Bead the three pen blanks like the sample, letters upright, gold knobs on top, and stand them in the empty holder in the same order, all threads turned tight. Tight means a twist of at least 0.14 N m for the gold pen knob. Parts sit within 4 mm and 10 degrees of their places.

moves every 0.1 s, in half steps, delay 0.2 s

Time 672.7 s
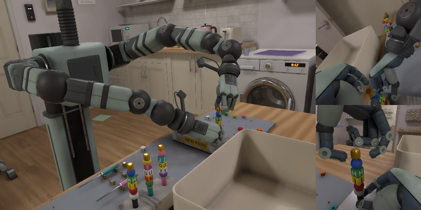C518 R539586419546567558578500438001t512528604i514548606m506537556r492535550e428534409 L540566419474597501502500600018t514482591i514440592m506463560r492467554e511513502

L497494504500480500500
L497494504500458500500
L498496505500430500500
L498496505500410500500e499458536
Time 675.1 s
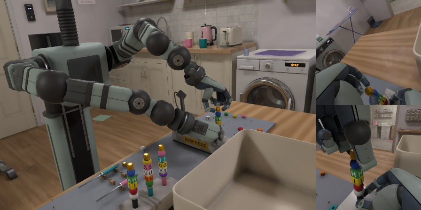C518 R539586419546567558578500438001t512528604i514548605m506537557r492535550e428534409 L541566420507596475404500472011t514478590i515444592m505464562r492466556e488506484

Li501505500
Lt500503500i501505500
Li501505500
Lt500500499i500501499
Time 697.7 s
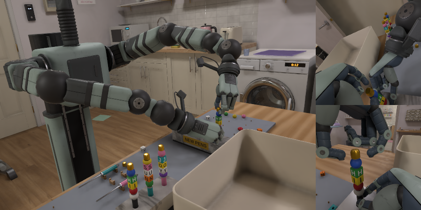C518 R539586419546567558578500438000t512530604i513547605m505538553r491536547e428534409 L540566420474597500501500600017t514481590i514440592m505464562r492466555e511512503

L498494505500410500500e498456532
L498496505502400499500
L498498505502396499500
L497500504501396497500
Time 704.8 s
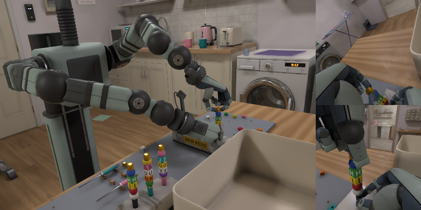C518 R538586419546567558578500438000t513530604i514547605m506538553r491536547e428534409 L541566420505597475401500483004t514474590i515451592m505464563r492466556e491501488

L500498500499598503500t501490496i502508495
L500498500499598503500m500500497
L499498498498598501500t500491496i501509496m500500497r500500498
L499498498498600501500i501509496r500500498
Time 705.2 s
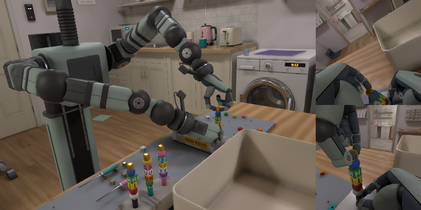C518 R538586419546567558578500438000t513530604i514547605m506538553r491536547e428534409 L541566420488597477411500546003t515474590i516452591m505463560r492466553e504496506

L499498498498598501500m500500497r500500498
L497500499498590501500t500492497i501508496r500500498
L496500500498576501500t500493497i501507496m500500497r500500498
L496500502500550500500t500497498i501504498m500500499r500500499
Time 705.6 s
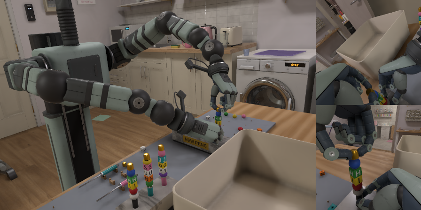C518 R539586419546567558578500438000t513530604i514547605m506538553r491536547e428534409 L540566420476597491464500593003t515473590i515452591m506463557r492466551e511502510

L497500504500522500500t500500499i501500500m500500501r500500501
Lt500501500i500499500m500500502
hold
Lt500501500i499499500
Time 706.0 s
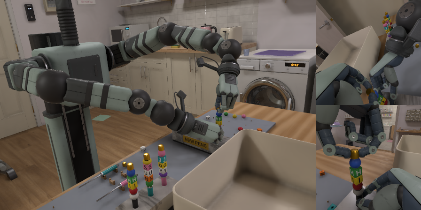C518 R539586419546567558578500438000t513530604i514547605m506538553r491536547e428534409 L540566420475597500502500600003t515474590i516452591m506463555r492466550e511512503

Lt500502500i500499500
Lt500506501i500494500
Lt499509500i499490499m500500502r500500502
Lt499506500i499491500m500500504r500500503
Lt499502500i499494500m500500504r500500504
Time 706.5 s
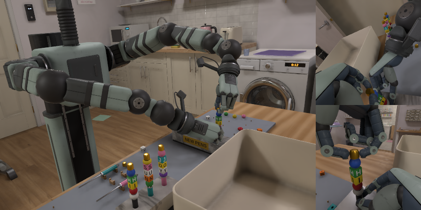C518 R539586419546567558578500438000t513530604i514547605m506538553r491536547e428534409 L540566420474597500502500600007t515476590i515450592m506463557r492466551e511512503

Lt500499500m500500503
Lm500500502
hold
hold
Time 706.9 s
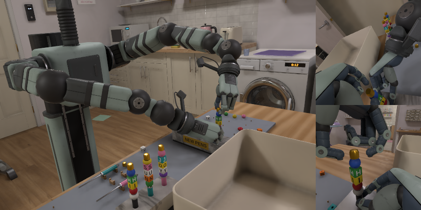C518 R539586419546567558578500438000t513530604i514547605m506538553r491536547e428534409 L540566420474597500501500600017t514481590i514440591m506464561r492466555e511512503

L497496504500490500500
L497494504500470500500
L498494505500444500500
L498496505500418500500
L499496507500404500500
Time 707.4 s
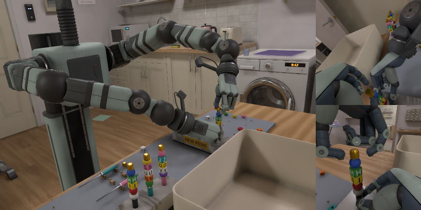C518 R539586419546567558578500438000t513530604i514547605m506538553r491536547e428534409 L540566420474597498492500600017t514481590i514440591m506464562r492466555e511509506

L499498507502398499500e479466497
L498498505501398497500
L498498505501398497500
L497498504501398497500
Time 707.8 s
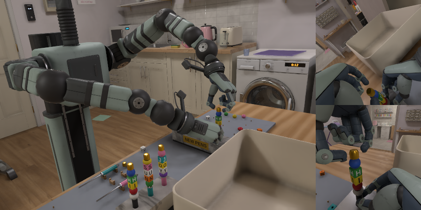C518 R539586419546567558578500438000t513530604i514547605m506538553r491536547e428534409 L540565420480596482432499573017t514481590i514440591m506464562r492466555e509498511

L499500503502398499500
L496504502502408499500t500497500i500503500
L495506503500430500500i500503499
L494504501500456500500t500499500i500501500
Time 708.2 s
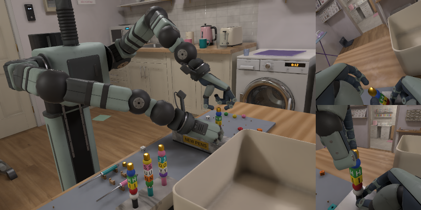C518 R538586419546567558578500438000t513530604i514547605m506538553r491536547e428534409 L541565421498597474400500507017t514481590i514440591m506464562r492466555e497497496

L497502504500480500500i500501500
L497500504t500496499i500504499m500500499r500500499
Lt500499500i500501500m499500500r500500501
Lt500497499i500503499r500500499
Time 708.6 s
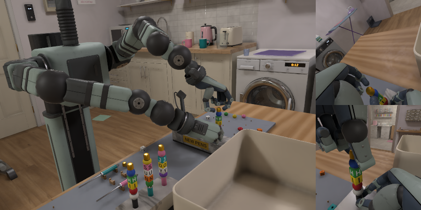C518 R538586419546567558578500438000t513530604i514547605m506538553r491536547e428534409 L541566420507597475404500472014t514479590i514442591m506464562r492466555e488505484

Lt500499501i500501501m500500501r500500501
L500500504t500497501i500504501
L503500505t500497501i500504501
Lt500496500i500505500
L500498504500512500500i501505500
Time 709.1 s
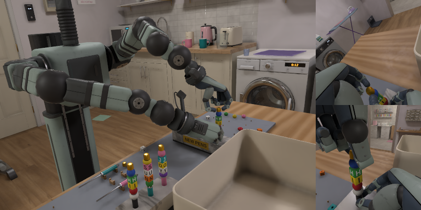C518 R539586419546567558578500438000t513530604i514547605m506538553r491536547e428534409 L541566420507597475404500472009t514476591i515446592m505464562r492466555e488505484

L500498504500536500500t500502500i501505500
L503496505500562500500
L502496504498582501500t500498498i500503498m500500499r500500499
L500496500498594501500t501492496i501505496m500500497r500500497
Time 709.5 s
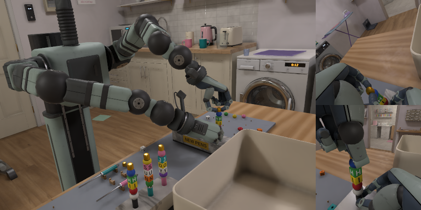C518 R538586419546567558578500438000t513530604i514547605m506538553r491536547e428534409 L541566420504597475401500483004t514474591i515451592m505464562r492466556e491501488

L500498500498598501500t501489495i501507495
L499498498498598501500m500500497
L499496498498598501500t501490496i502508496m500500497r500500498
L499498498498598501500r500500498
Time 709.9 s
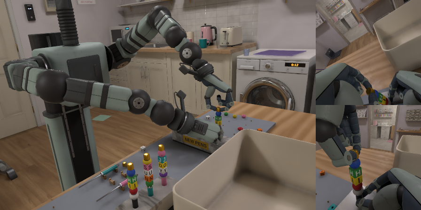C518 R539586419546567558578500438000t513530604i514547605m506538553r491536547e428534409 L541566420488597477411500546003t515473590i515452591m505464560r492466553e504496506

L499498498498598501500m500500497r500500498
L497498499498590501500i500509495r500500498
L496500500498576501500
L495500503500552500500t501495498i501505498
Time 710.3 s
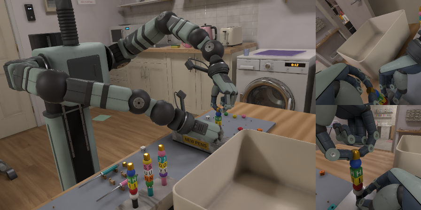C518 R539586419546567558578500438000t513530604i514547605m506538553r491536547e428534409 L541566420476597491464500593002t515472590i517452592m505463557r492466551e511502510

L495500504501522502500t500499500i502501500m500500501r500500501
L495500504501504502500t500501500i502500500
Li501499500
Lt500501499i500499499
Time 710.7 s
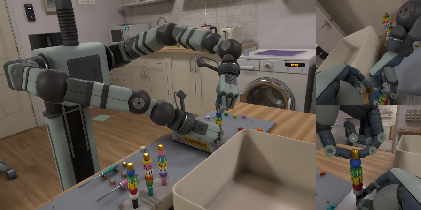C518 R539586419546567558578500438000t513530604i514547605m506538553r491536547e428534409 L541566420474597500502500600003t515473590i516452592m506463556r492466550e511512503

L498498501i500498500
Lt500505500i500494500
Rt503510496i500492497 Lt499510500i499490500m500500503r500500502
Lt499510501i498491500m500500504r500500503
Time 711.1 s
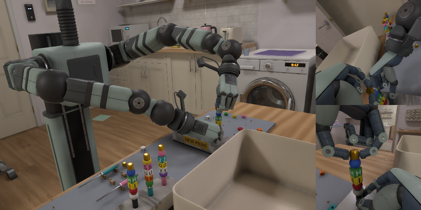C518 R539586419546567558578500438000t513530604i514547605m506538553r491536547e428534409 L541566420474597500502500600005t515475590i517450592m506463557r492466551e511512503

Lt499504500m500500504r500500503
Lt500499500i498498500m500500503r500500503
Lt500497500
Li499500500
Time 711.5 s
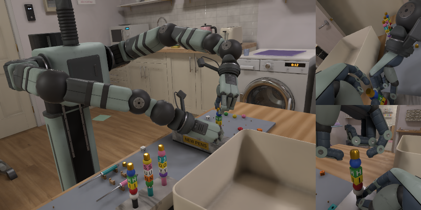C518 R539586419546567558578500438000t513530604i513547605m506538553r491536547e428534409 L541566420474597500502500600019t514484591i516441592m506464560r492466554e511512503

hold
L497496504500490500500
L498494505500470500500
L499494507500444500500
L499496507500418500500e498450537
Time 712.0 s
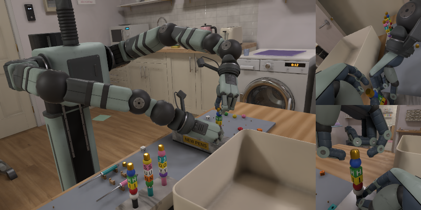C518 R539586419546567558578500438000t513530604i513547605m506538553r491536547e428534409 L540566420474597500499500600017t514481591i514440592m506464562r492466556e511511503

L498496505502404499500
L498498505501398497500
L498498505501398497500
L498498505501398497500
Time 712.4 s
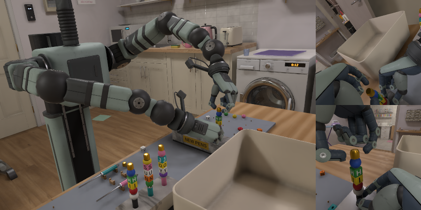C518 R539586419546567558578500438000t513530604i513547605m506538553r491536547e428534409 L541566420477596486447499585017t514481591i514440592m506464562r492466556e510500511

L497500504502396499500
L496500502502398499500
L496504502502410499500t501497500i500503500
L495506503501428497500t500498499i500502499
